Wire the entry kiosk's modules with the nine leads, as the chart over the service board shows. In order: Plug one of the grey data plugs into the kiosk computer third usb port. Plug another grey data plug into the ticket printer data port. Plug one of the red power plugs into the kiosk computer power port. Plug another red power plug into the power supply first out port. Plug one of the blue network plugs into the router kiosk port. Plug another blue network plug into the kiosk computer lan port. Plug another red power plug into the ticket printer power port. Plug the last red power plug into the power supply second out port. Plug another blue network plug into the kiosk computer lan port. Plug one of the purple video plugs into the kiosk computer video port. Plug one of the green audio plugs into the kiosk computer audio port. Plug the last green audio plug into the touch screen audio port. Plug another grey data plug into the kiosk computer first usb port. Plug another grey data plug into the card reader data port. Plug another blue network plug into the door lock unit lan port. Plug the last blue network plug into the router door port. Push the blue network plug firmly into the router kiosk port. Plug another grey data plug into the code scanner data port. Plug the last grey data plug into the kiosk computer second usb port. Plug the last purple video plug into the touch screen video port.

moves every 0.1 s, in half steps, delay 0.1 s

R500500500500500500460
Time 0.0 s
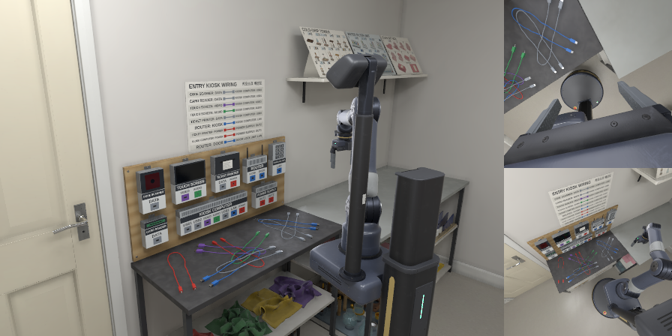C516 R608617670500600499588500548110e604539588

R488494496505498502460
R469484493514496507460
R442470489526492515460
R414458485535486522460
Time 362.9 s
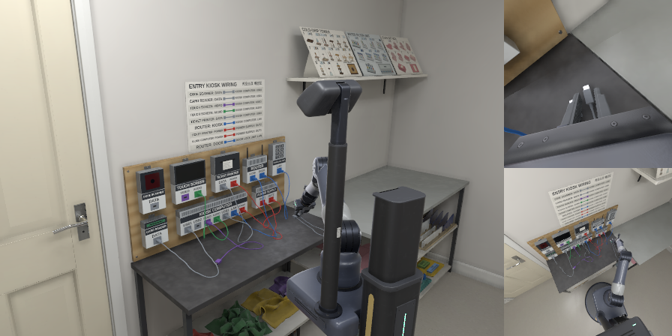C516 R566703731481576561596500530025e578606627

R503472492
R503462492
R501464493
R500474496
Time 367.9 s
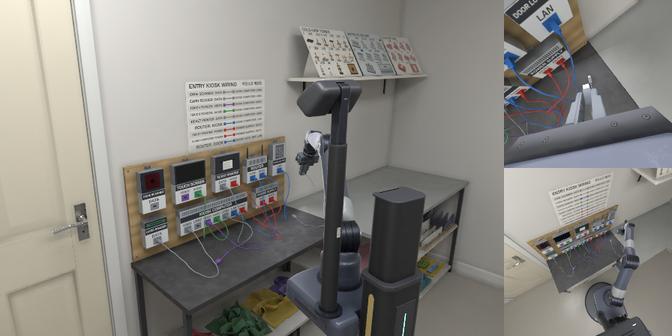C516 R566631710484591539592499540014e578575602

R498360468514496507500
R498362473522498511500
R498358475529498514500
R497360477535498516500
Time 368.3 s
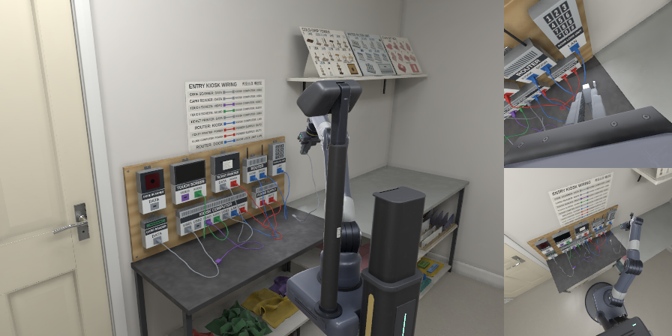C516 R566601704477582552591499542014e579566590

R498366479535498518500
R497382482533498517500
R500400483529498514500
R499418487523500510500
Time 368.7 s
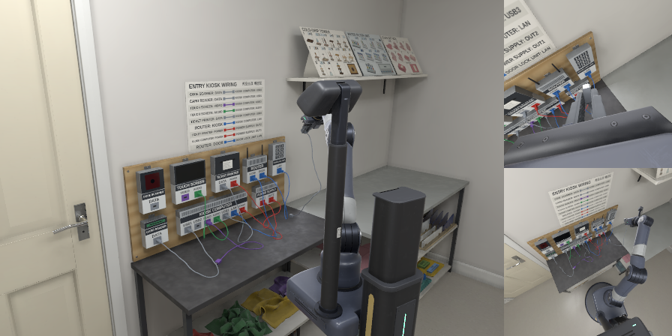C516 R565575700467564570590500543014e581561578

R500430489519500510500
R500438489516498508500
R500440489516498508500
R500440489516500508500
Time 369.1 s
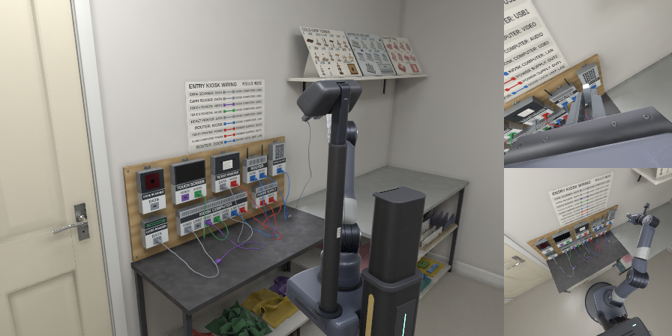C516 R565561698463552577590500544014e581559574

R500440489516500508500
R498440490516500508500
R500436489516498508500
R500422485521498509500
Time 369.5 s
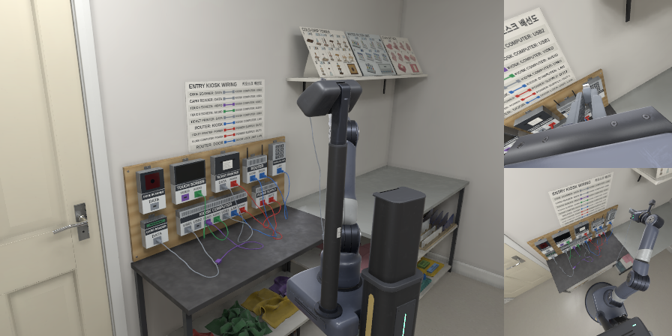C516 R565548696460540582590500544014e581558571

R500406483525500514500
R500386478530500516500
R499378477533498517500
R501400480528498515500
